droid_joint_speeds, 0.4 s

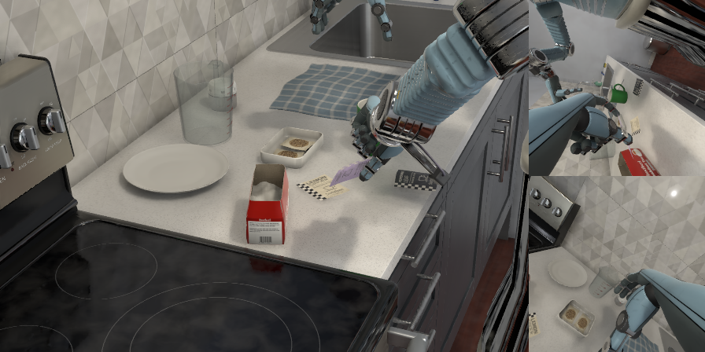R joints 57 64 -50 141 39 -93 81, 454 -127 1170, 0 0 -100, 100 0 0, 108, tips 16 23 126, 25 155 127, 7 155 127, -11 156 122, -28 156 103. L joints 47 105 -88 141 42 5 -25, 324 184 1068, 60 6 -80, -6 100 4, 19, tips 30 -78 127, 26 -157 126, 7 -69 81, -10 -63 71, -21 -61 63. Torso joints 547. Camera -54 1335 1684, 38 -80 -47, -91 -42 -3

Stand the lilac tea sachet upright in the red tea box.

[0.00, 0.00, 0.00, 0.00, 0.00, 0.00, 0.00, 0.00, 0.000, 0.000, 0.000, 0.000, 0.000, 0.000, 0.000, 0.000, 0.000, 0.000, 0.000, 0.000, 0.000, 0.000, 0.000, 1.62, -0.18, -1.49, -0.19, -1.12, 0.06, 1.58, 0.97, 0.000, 0.000, 0.000, 0.000, 0.000, 0.000, 0.000, 0.000, 0.000, 0.000, 0.000, 0.000, 0.000, 0.000, 0.000, 0.000]
